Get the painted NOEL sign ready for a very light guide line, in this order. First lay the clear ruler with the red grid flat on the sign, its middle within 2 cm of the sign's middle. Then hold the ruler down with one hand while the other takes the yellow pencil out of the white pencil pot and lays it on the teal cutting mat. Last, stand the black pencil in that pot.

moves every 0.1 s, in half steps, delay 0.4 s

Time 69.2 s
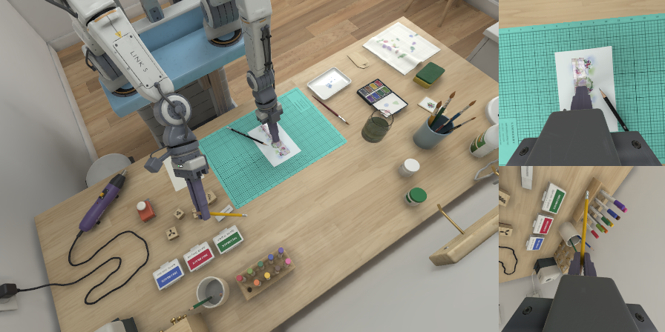C565 R461653289518568429572441463006e413563375 L507708370518594471415500447000e490576400

R517582599563544450500
R516588596563546455500
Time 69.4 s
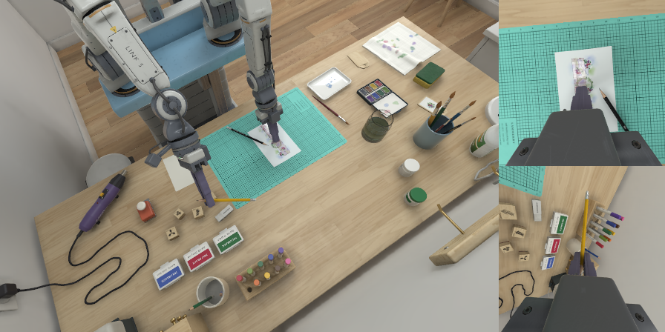C565 R463658298524574438558437448006e411561377 L507708370518594471415500447000e490576400

R517592599562548459500
R516598604564548463500
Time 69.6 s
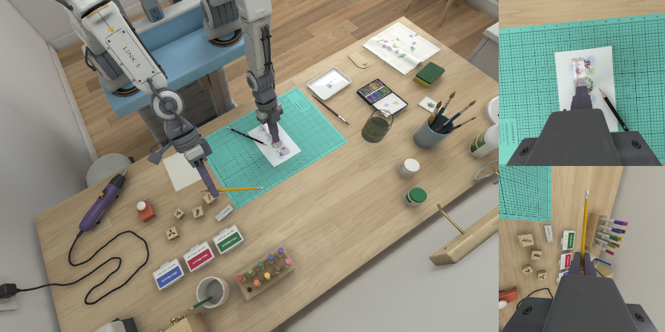C565 R465663306530579447542439433006e410560378 L507708370518594471415500447000e490576400

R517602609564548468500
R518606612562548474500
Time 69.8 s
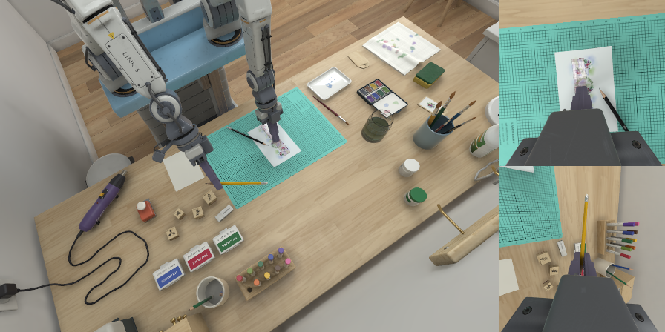C565 R466669314535583457526447419006e411561377 L507708370518594471415500447000e490576400

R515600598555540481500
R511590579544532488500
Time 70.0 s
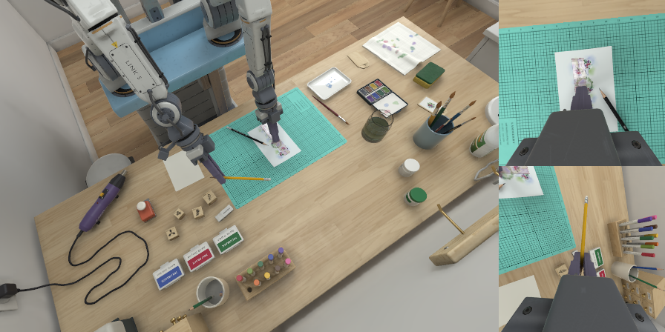C565 R467676321540585466510459409006e412562375 L507708370518594471415500447000e490576400

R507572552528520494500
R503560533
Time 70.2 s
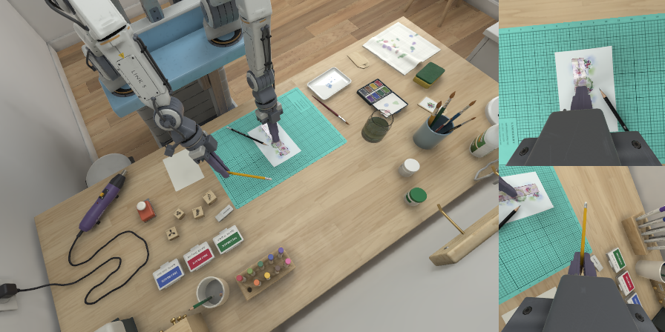C565 R468684329543587476495476403006e415564373 L507708370518594471415500447000e490576400

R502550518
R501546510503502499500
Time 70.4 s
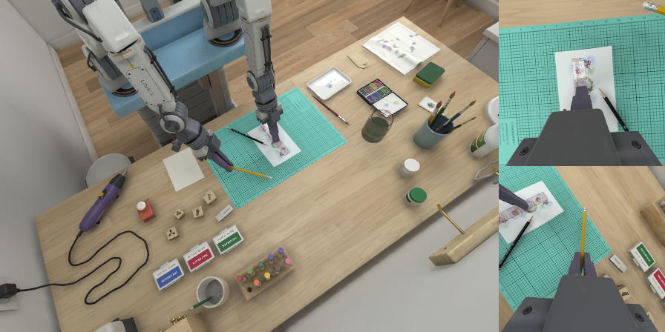C565 R470692337545588484483491402006e420568370 L507708370518594471415500447000e490576400

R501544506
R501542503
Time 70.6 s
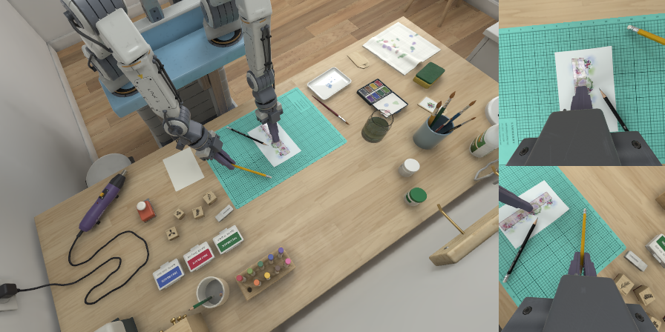C565 R470697341546588488477498403006e423571367 L507708370518594471415500447000e490576400

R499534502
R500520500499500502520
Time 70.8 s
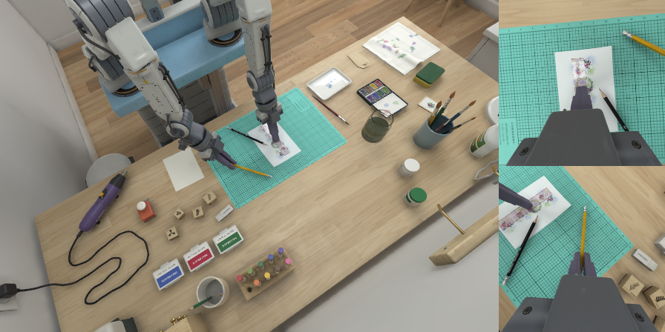C565 R470701343546588489477500403006e426574365 L507708370518594471415500447000e490576400

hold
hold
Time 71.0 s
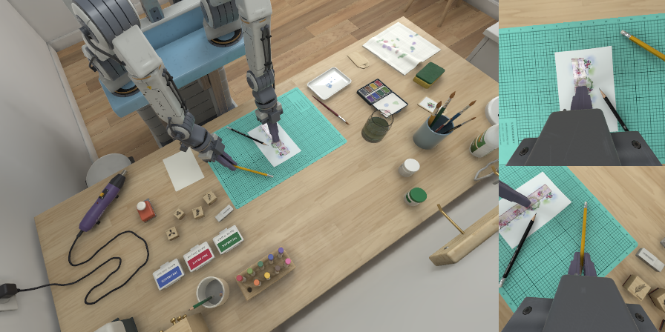C565 R470704343547588489476500403006e428577363 L507708370518594471415500447000e490576400

hold
hold
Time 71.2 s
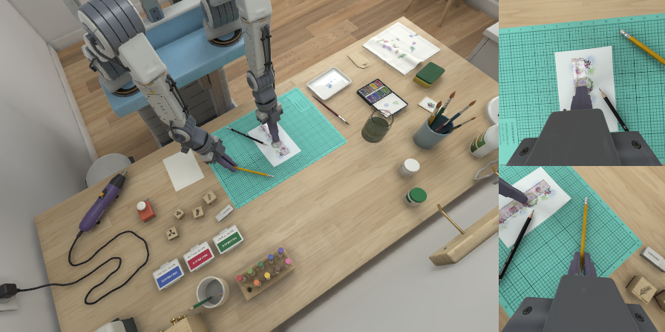C565 R470707343547588489476500403006e430579361 L507708370518594471415500447000e490576400

hold
R500500500
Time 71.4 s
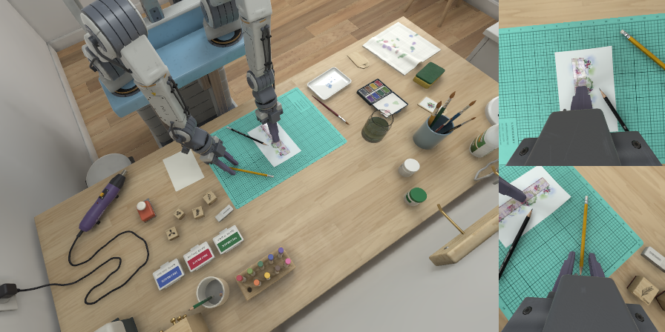C565 R470708343546588489476500403026e430580361 L507708370518594471415500447000e490576400

hold
R500492500 L499498502
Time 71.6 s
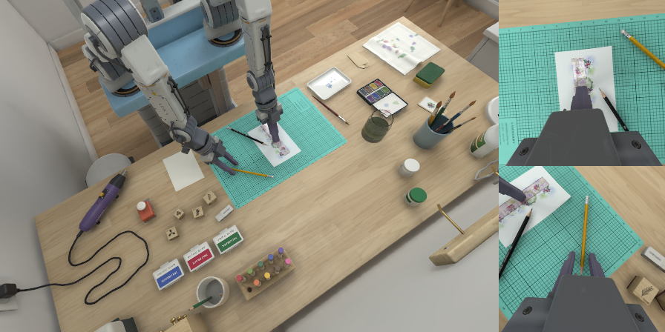C565 R470708343546588488476500403026e430580361 L507708370518594471415500447000e490576400

R500470500 L501476503
R501446503499500502503 L514454504498498499511
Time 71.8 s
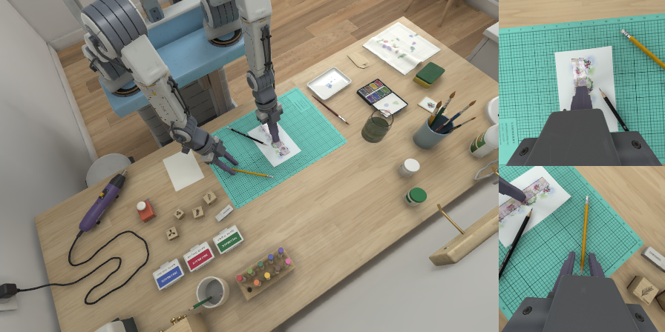C565 R470708343546588488476500403026e430580361 L507708370518594471415500447000e490576400

R508424510497500505500 L543436504493490496500
R516420520495500511500 L569434507490482493522
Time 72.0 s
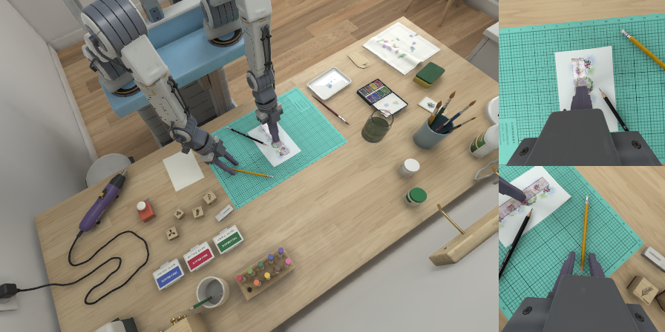C565 R470708343546588488476500403026e430580361 L507708370518594471415500447000e490576400

R525438528492500519500 L581444512488478492500
R530460534491502525500 L582454517488476492500
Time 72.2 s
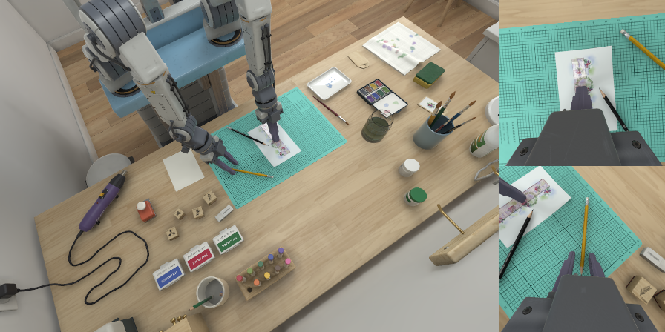C565 R471706343546588488476500403027e430579362 L507707370518594471415500447000e490576401

R532476535489504528500 L578464522490478493500
R535484537491506532503 L580464528490476493516
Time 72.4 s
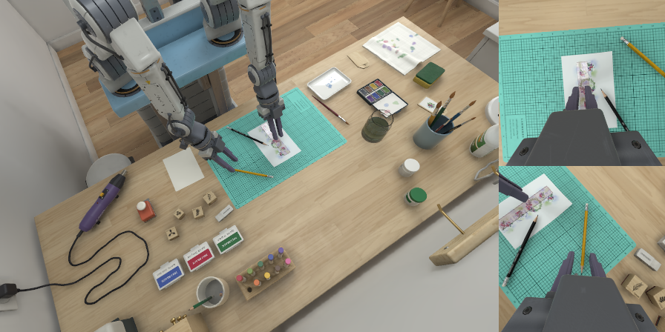C565 R471700344545588488476499403029e427575365 L510702370520593470417500445025e489572405

R539490547497514541500 L595456538488472490500
R543498562506524549504 L613448550484464487516
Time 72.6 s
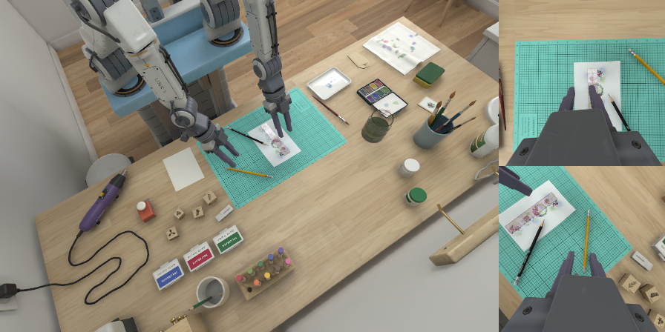C565 R473695346541590486476496403029e425570371 L517697371523592468420499440028e490569409

R546508575520534554500 L627440561484460485500
R546516583533538552500 L632436572484458485513
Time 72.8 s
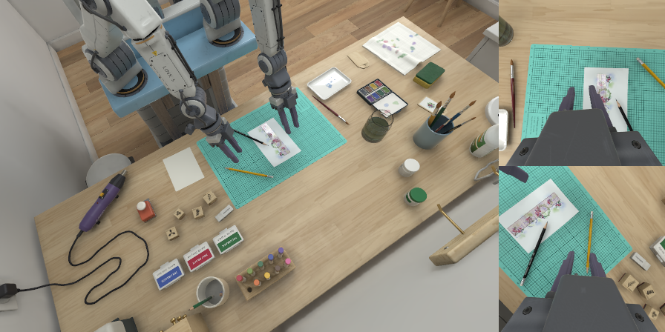C565 R475693349533593483476491403029e427568376 L523694373527591467424499435041e492568413

R546520580539538547500 L623436575485460483500
R542522575541532539500 L607440577487464484508
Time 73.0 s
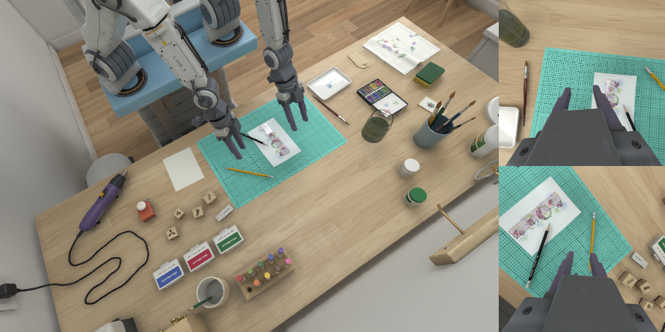C565 R478692351523595480473486405034e429568381 L530691376531589466429499430057e493566416

R538518563536524528500 L584450569490470486500
R529516550530516520500 L560460558492478490500
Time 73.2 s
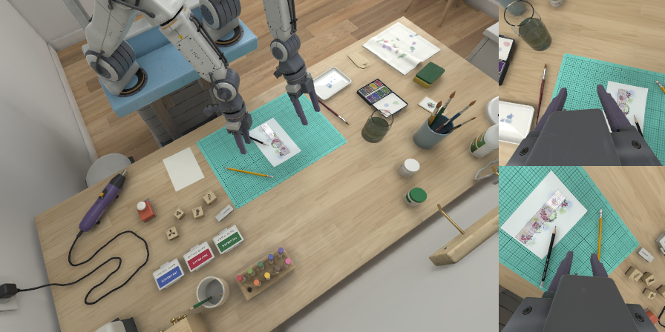C565 R482693357507598483466486407034e435571384 L539687380538586466437498423072e495565421

R520510532520510510500 L537474538497486493500
L519486522
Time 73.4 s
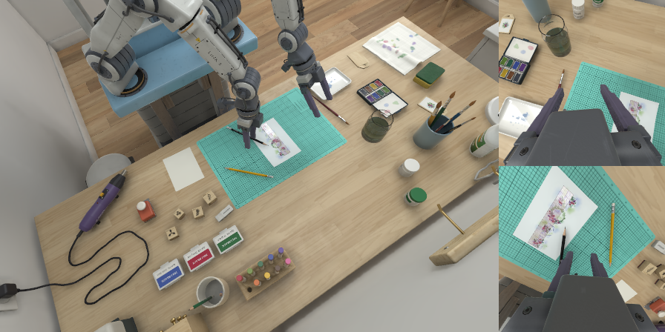C565 R486695363493600493458491410034e441576384 L549682386545583467445497417080e496563426

hold
hold
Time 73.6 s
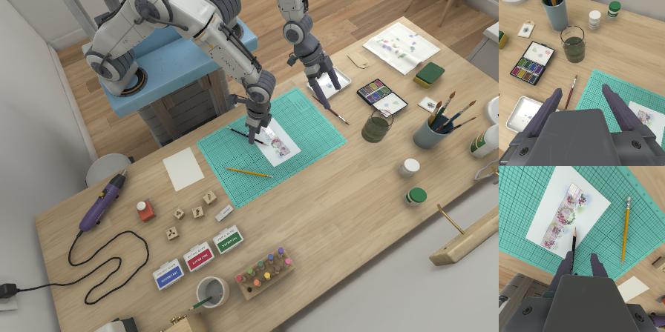C565 R488696368485599503453496412034e446582383 L556678391551580468452496413080e496562430

hold
R500500500
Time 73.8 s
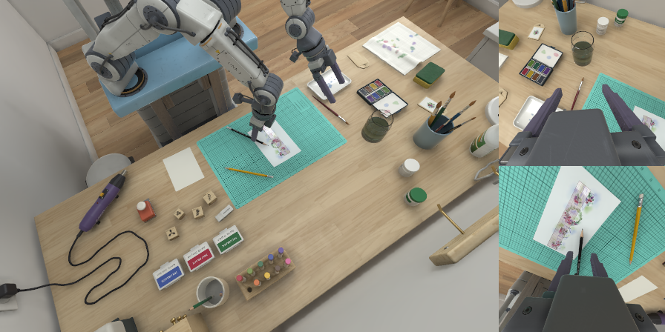C565 R490697370482598509451499413034e449585383 L558676395553579469455496411080e495561433

R500504500
R500526500
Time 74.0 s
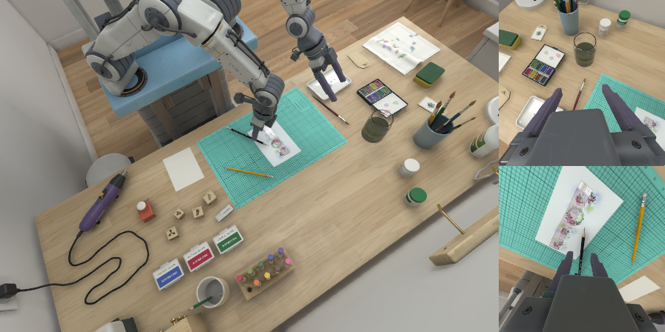C565 R490697371482598510450500413034e449586382 L559675395554579470455496411080e495560433

R499548502
R497556501
R499550502
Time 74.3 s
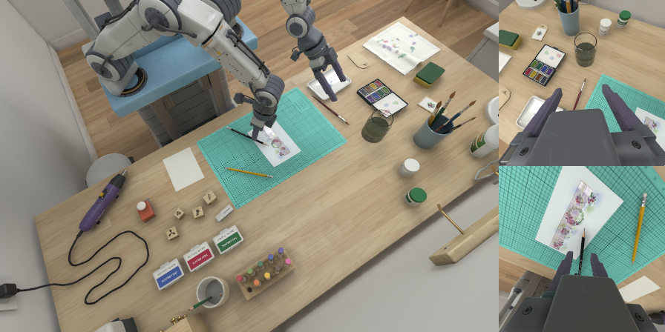C565 R490697371482598510450500413034e450586382 L559675395554579470456496410080e495560433

R500540500
R500532500
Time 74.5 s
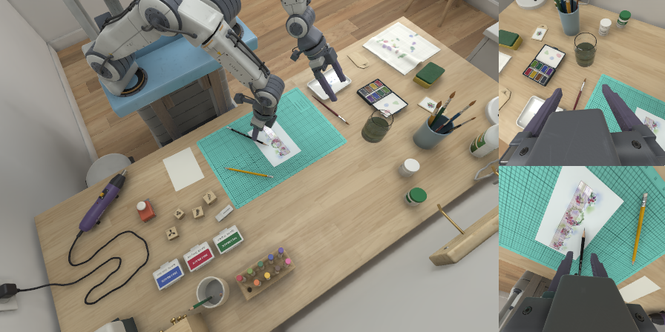C565 R490698371482598510450500413034e450587382 L559675395554579470456496410080e495560433

hold
hold
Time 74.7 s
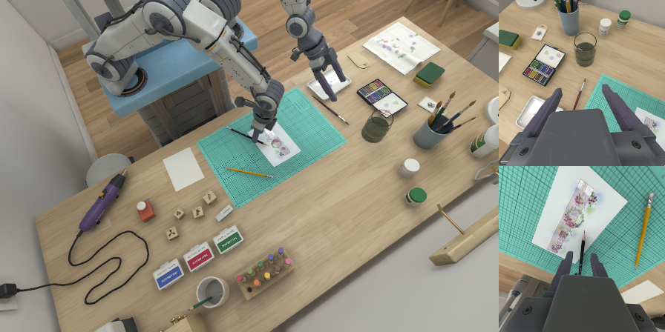C565 R490702371482598510450500413034e451589382 L559675395554579470456496410080e495560433

R500504500
hold
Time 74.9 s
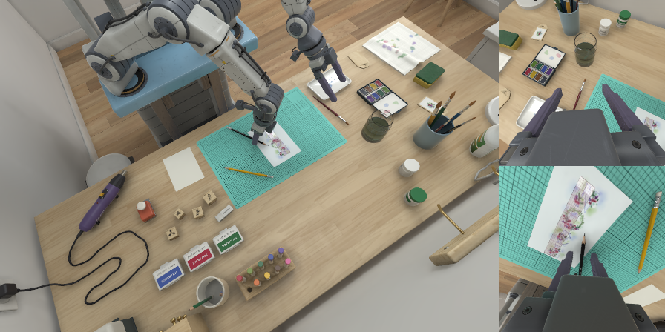C565 R490705371482598510450500413034e453591381 L559675395554579470456496411080e495560433

R500502500500500500466
R500500500
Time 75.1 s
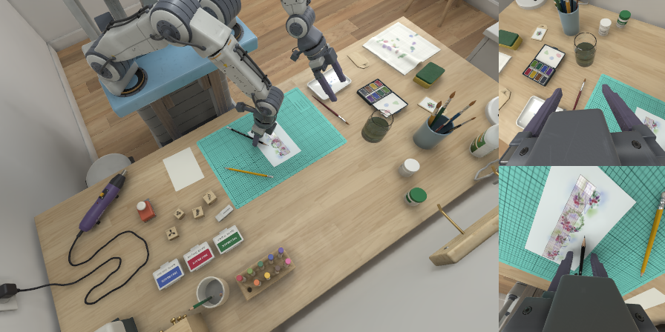C565 R490708371482598510450500413034e453593381 L559675395554579470456496411080e495560433

hold
hold
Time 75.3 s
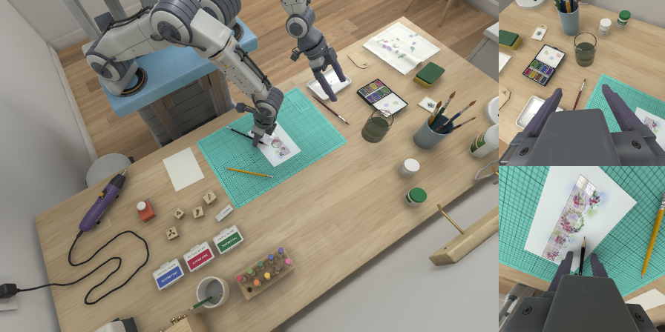C565 R490708371482598510450500413034e454593381 L559675395554579470456496411080e495560433

hold
hold
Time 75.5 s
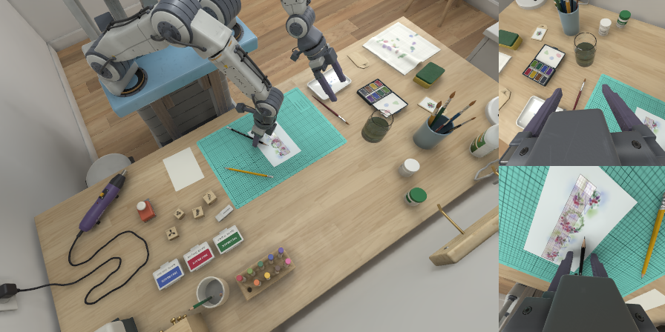C565 R490708371482598510450500413030e454593381 L559675395554579470456496411080e495560433

R500470500
R499442494500502500500
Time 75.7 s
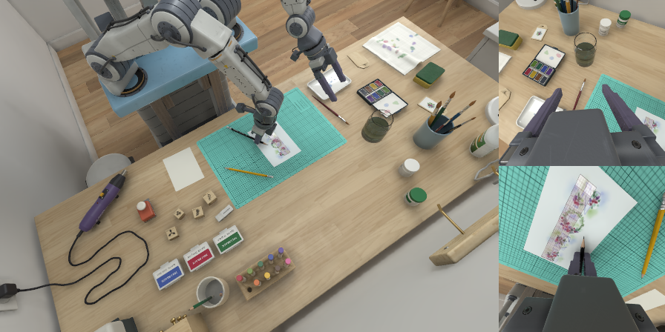C565 R490708371482598510450500413007e454593381 L559675395554579470456496411080e495560433

R493414467495506490500
R486402434490512479500
R478398395482520465500
R474398368475524455500
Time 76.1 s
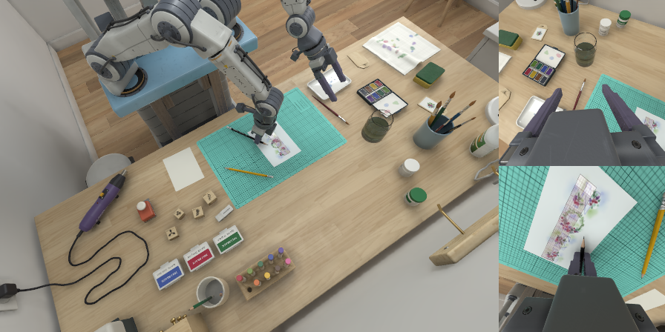C565 R490708371482598510450500413007e453593381 L559675395554579470456496411080e495560433

R472398353466524447500
R470398344459524442500
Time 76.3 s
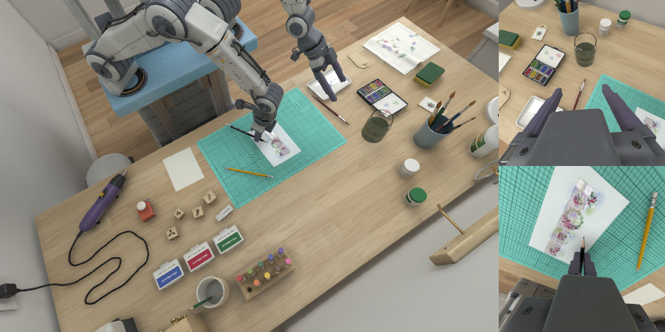C565 R490702370483598510449500414007e451589381 L559675395554579470456496411080e495560433

R469398339451524440500
R467400335447522442500
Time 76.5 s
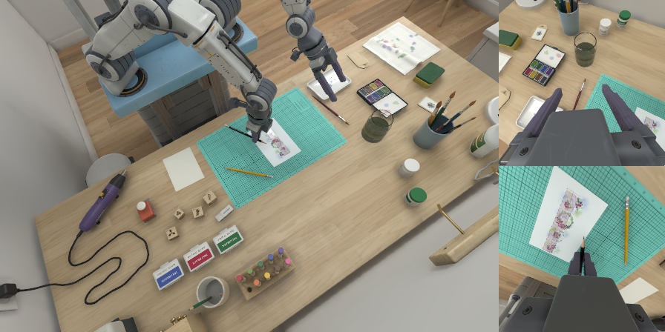C565 R489694363492599507446501416007e444581380 L559675395554579470455496411080e495560433

R464404331443522444500
R463408330442520446500
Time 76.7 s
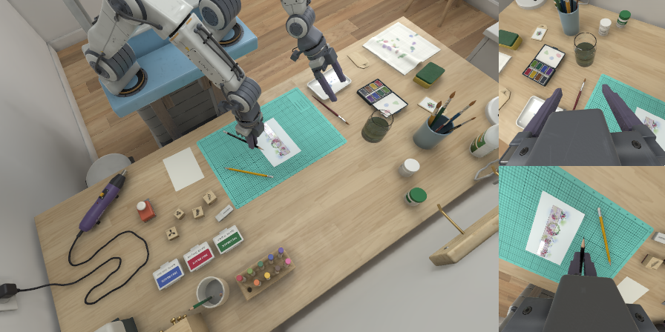C565 R487689355502600502442503419007e435574378 L559675395554579470455496411080e495560433

R459414325440520449500
R455416323438520452500
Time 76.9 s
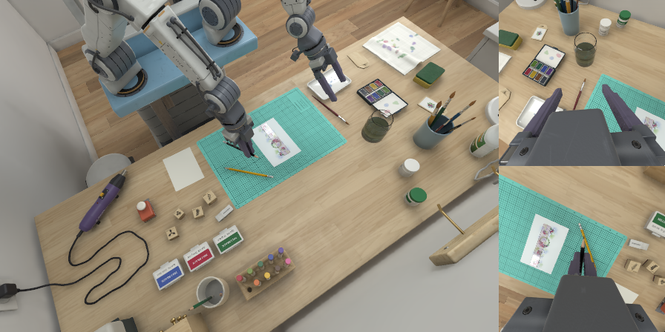C565 R485679340521597488436504423007e426568378 L559675395554579470456496411080e495560433

R450422317437522457500
R446428315439522462500
